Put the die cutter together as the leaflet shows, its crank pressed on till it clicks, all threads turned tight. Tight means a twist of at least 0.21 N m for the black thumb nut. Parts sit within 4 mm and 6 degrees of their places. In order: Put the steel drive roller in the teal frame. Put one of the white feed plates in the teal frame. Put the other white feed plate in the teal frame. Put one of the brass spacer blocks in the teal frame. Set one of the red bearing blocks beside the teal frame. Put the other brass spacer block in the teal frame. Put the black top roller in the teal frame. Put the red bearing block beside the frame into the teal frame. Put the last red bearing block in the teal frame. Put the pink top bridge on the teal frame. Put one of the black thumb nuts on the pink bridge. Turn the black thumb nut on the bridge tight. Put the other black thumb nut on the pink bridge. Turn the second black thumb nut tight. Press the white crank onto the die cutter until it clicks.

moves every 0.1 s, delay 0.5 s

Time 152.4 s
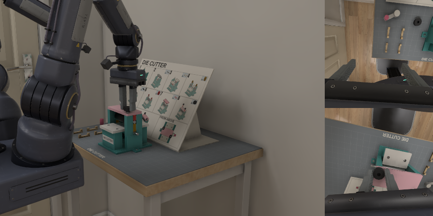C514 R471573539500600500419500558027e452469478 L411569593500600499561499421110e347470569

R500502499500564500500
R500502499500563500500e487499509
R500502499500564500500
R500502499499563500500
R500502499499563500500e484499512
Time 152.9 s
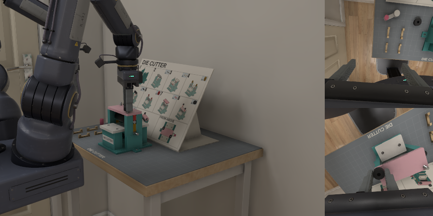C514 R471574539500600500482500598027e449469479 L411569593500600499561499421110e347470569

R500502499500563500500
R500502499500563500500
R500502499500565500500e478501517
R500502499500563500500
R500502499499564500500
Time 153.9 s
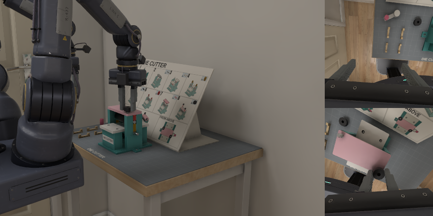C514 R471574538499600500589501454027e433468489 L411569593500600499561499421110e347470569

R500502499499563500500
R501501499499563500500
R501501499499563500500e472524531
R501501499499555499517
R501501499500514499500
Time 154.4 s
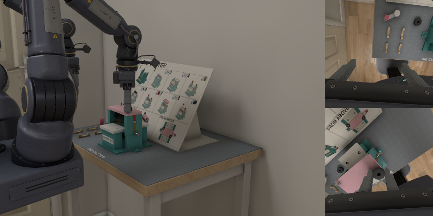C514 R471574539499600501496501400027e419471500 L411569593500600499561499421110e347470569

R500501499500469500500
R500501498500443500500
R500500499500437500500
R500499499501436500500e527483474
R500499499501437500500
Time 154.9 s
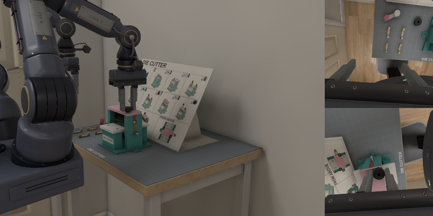C514 R471574539499600500410499456027e405481514 L410569593500600499561499421110e347470569

R499500498501437500500
R499500499500437500500
R500499499500437500500
R500499499501438500500e525494482
R499499499501438500500
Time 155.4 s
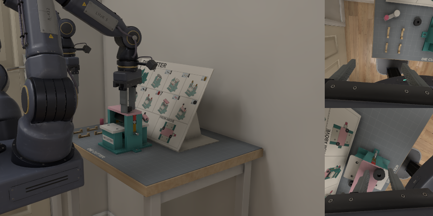C514 R471574539499600500473500404044e416473504 L411569593500600499561499421110e347470569

R499500499500438500500
R500499499500438500500
R500499499500438500500e518500488
R499499499501438500500
R499500499501439500500
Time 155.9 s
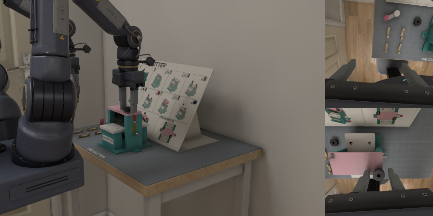C514 R471574539499600500575501434044e431468492 L411569593500600499561499421110e347470569

R500500499501437500500
R500500499500437500500e512502494
R499499499500437500500
R499499499501438500500
R500500499501438500500
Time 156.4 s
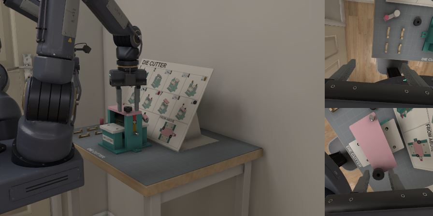C514 R471574539500600499592501538044e441468484 L411569593500600499561499421110e347470569

R500500499500438500477e508501496
R499499500500438500500
R499499500501442500500
R500500499501462500500
R500500499500485500500
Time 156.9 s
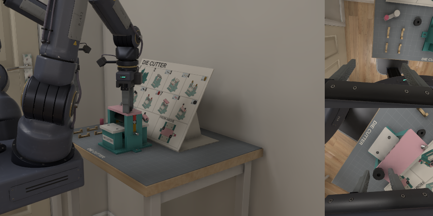C514 R471574538500600500505500600044e449469480 L411569593500600499561499421110e347470569

hold
R500500499500501500493
R500500499500501500504
hold
hold
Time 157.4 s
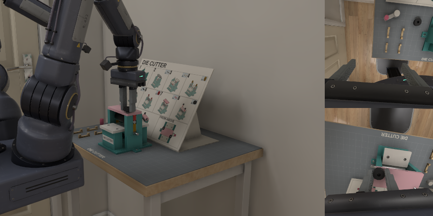C514 R471574539500600501420499560027e453470478 L411569593500600499561499421110e347470569

R500500498500525500500
R500500498500550500500
R500500498500561500500e489497506
R500500499499562500500
R499500499499562500500
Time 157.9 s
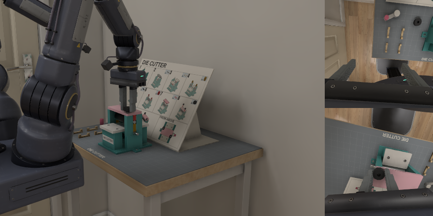C514 R471574539499600500418499558027e453470478 L411569593500600499561499421110e347470569

R499500499500562499500
R499500499500562499500e486499507
R499500499499563500500
R499500499499563500500
R500500499500563500500e484499511
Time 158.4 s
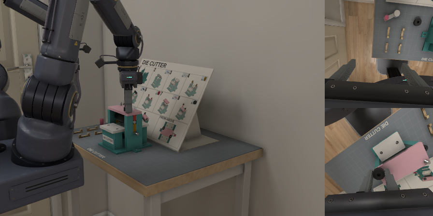C514 R471574539499600500494500600027e449469480 L411569593500600499561499421110e347470569

R500500500500562500500
R500500500500563500500
R500500500500564500500
R500500500500563500500e477502517
R500500500500562500500
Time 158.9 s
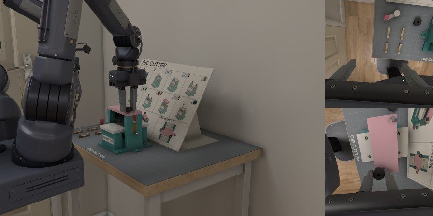C514 R471574538500600500587500549027e443468483 L411569593500600499561499421110e347470569

R501500500500562500500
R501500500500563500500e473507522
R501500499499563500500
R501500499499563500500
R501500499499562500500
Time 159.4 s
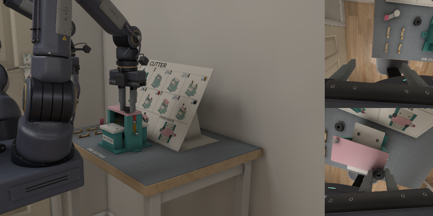C514 R471574538499600500582501443027e433468489 L411569593500600499561499421110e347470569

R501500499499563499500e468517529
R501500499499563499500
R501500499499562499500
R501500499499555500518
R500500499499513500500
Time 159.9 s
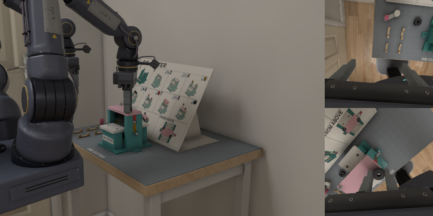C514 R471574539498600500484500401026e420471500 L411569593500600499561499421110e347470569

R500500499500468500500e511490489
R500500499500442500500
R500500498500437500500
R500499498500436500500
R500499498500437500500
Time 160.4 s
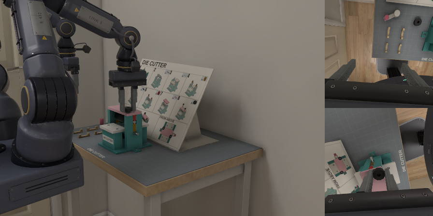C514 R471574539499600501408499461026e406480514 L410569593500600499561499421110e347470569

R499500499501437500500e528488477
R499500499501437500500
R499499499500438500500
R500499499500437500500
R500499499500437500500e524497483
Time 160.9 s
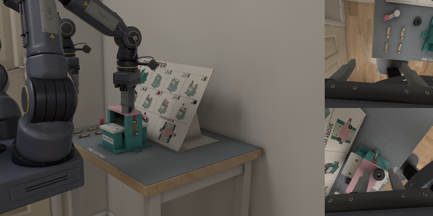C514 R471575538499600500483500401044e417473503 L411569593500600499561499421110e347470569

R500499499501437500500
R499499499501439500500
R499500499500439500500
R500500499500438500500e515501492
R500500499500437500500
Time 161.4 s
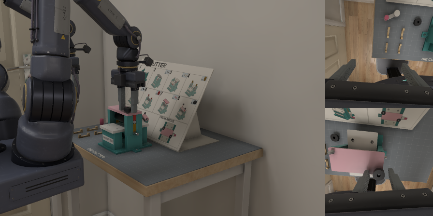C514 R471575539499600500582500443044e431468492 L411569593500600499561499421110e348470569

R499499499501437500500
R499499499501439500500
R500499499500438500500
R500500499500437500500e509502496
R499500500501437500500
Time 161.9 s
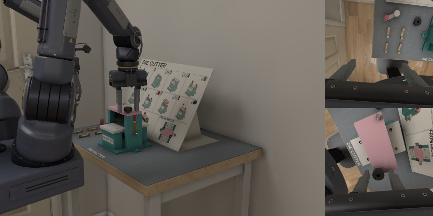C514 R471575539500600500587501549044e442468485 L411569593500600499561499421110e347470569

R499500499501437500476
R499499499501437500500
R500499499500442500500
R499499499500463500500
R500500499500486500500
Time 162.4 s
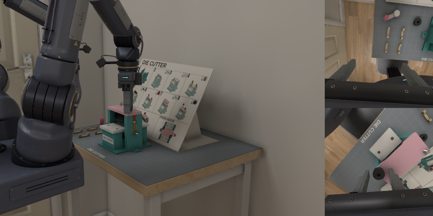C514 R471575539500600500495500600044e449469480 L411569593500600499561499421110e347470569

hold
R500500499500500500493
hold
R500500499500500500504
hold
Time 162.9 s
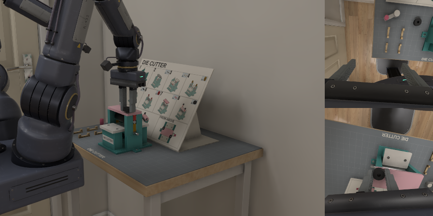C514 R471575539499600500419499558027e453470478 L411569593500600499561499421110e347470569

hold
R500500499500525500500e494498503
R500500499500550500500
R500500499500562500500
R500500499500562500500
R500500499499562500500e488498507
R500500499499563500500
R500500499499563500500
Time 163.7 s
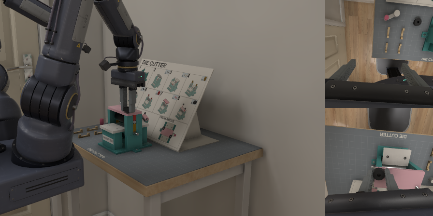C514 R471575539499600500434499575027e453470478 L411569593500600499561499421110e347470569

R500500499499564499500
R500500499499563500500e484498511
R500500499499562500500
R500500499500562500500
R500500499500563500500e482499513
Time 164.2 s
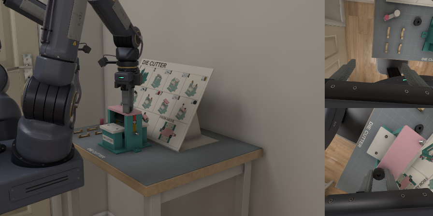C514 R471575538499600500538500593027e447469481 L411569593500600499561499421110e347471569

R500500499499562500500
R500500499499563500500
R500500499499564500500e476504517
R500500499500562500500
R500500499500562499500
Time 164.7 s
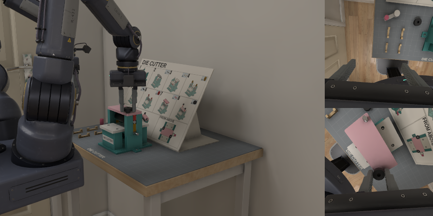C514 R471575538499600500600501506027e440468485 L411569593500600499561499421110e347470569

R501500499499562500500e470508524
R501500499499563500500
R501500499499563500500
R501500499499562499500
R501500499499563499500e469519530
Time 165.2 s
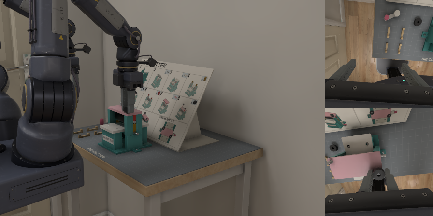C514 R471575538499600500549501413027e429469493 L411569593500600499561499421110e347470569

R501500499499564499500
R501500499499554500517
R500500499500512500500
R500500499500468500500
R500500498500443500500e522482477
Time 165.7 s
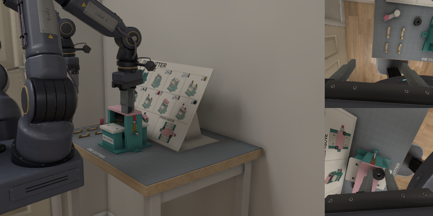C514 R471575539499600501443500418027e415474505 L411569593500600499561499421110e347470569

R500500498500437500500
R500499498500437500500
R500499499501438500500
R499499499501437500500e528488476
R499500498500437500500
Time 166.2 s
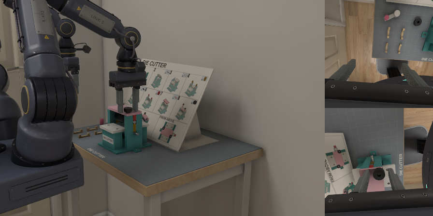C514 R471575539499600500425499433044e409478511 L411569593500600499561499421110e347470569

R499500499500437500500
R500499499501437500500
R500499499501437500500e523497482
R499499499500439500500
R499500499500439500500
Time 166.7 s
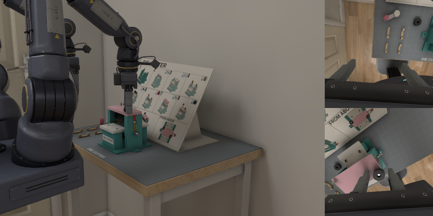C514 R471575539499600500528500404044e423470498 L411569593500600499561499421110e347470569

R500499499501438500500
R500500498501437500500e517500489
R499499499500439500500
R499499500500437500500
R500499499500438500500
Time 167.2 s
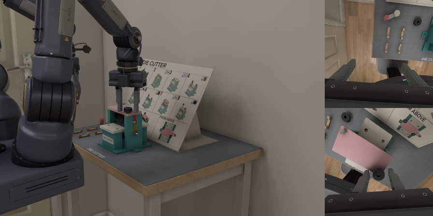C514 R471575539499600499599501483044e436468488 L411569593500600499561499421110e347470569

R500500499501437500500e511502493
R499500499501437500500
R499500499501437500500
R500499499500437500476
R500499499500437500500
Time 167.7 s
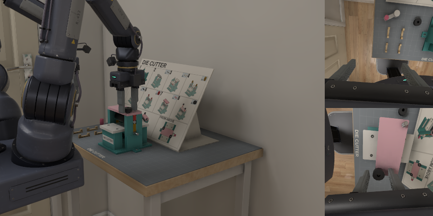C514 R471575539500600499558501581044e445468483 L411569593500600499561499421110e347470569

R499499500501441500500e506501497
R499500499501463500500
R500500498500486500500
hold
R500500498500500500500
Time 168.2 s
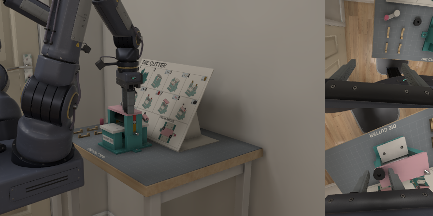C514 R471575538500600500451500587043e451469479 L411569593500600499561499421110e347470569

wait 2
R500500498500526500500
R500500498500551500500
R500500498499562500500
R499500498499564500500
R499500499500563500500e488498507
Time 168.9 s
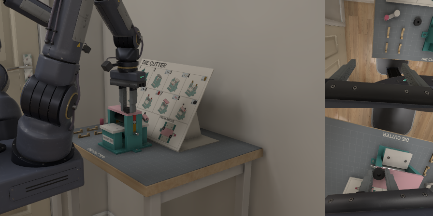C514 R471575539500600501418499557027e453470478 L411569593500600499561499421110e347470569

R499500499500563500500
R499500499499563500500
R499500499499564500500
R499500499499563500500e485499511
R499500500500562500500
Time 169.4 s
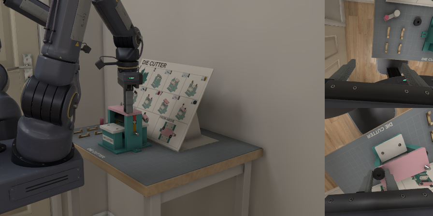C514 R471575539500600500483500598027e450469479 L411569593500600499561499421110e347470569

R500500500500562500500
R500500500500562500500e481500513
R500500500500563500500
R500500500500562500500
R500500500500563500500e476502518
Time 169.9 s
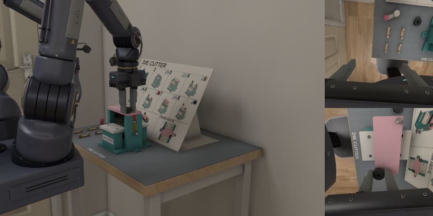C514 R471575538500600500582500558027e444468483 L411569593500600499561499421110e347470569

R501500500499562500500
R501500500499562500500
R501500500500564499500
R501500499500563499500e469511524
R501500499500562499500
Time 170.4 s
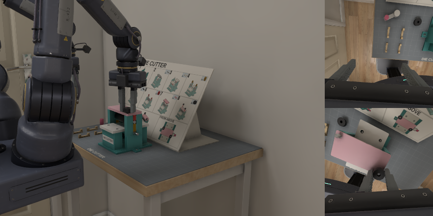C514 R471575538499600500588501452027e434468489 L411569593500600499561499421110e347470569

R501500499499562499500
R501500499499562500500
R501499499499562500500
R501499499499555500518e475522527
R501499499499512499500
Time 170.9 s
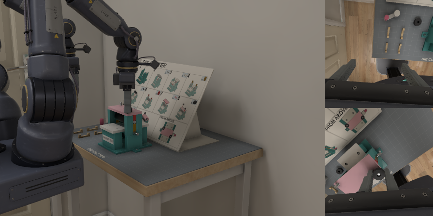C514 R471575539499600500494500400026e420471500 L411569593500600499561499421110e347470569

R500499498500467499500
R500499498500442500500
R500499498500437500500
R500500499500437500500
R500500499500438500500e528486477
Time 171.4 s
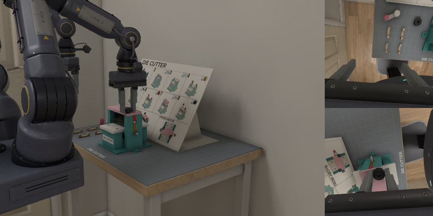C514 R471575539499600501410499457026e407480513 L411569593500600499561499421110e347470569

R500499499501437500500
R500499499501438500500
R500500499500439500500e526494481
R499500499500437500500
R499499499500438500500
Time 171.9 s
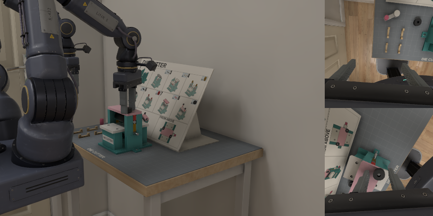C514 R471575538499600500473500404044e418473502 L411569593500600499561499421110e347470569

R500499499500438500500e521498486
R500499499500438500500
R499500499500438500500
R499500499501439500500e516500490
R499499499501437500500
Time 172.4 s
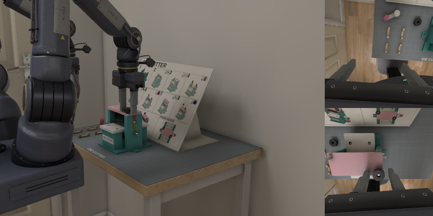C514 R471575539499600500576500434044e432468491 L411569593500600499561499421110e347470569

R500499499500438500500
R500500499500438500500
R500500499500438500500
R499499499501437500500e509502493
R499499499501438500500
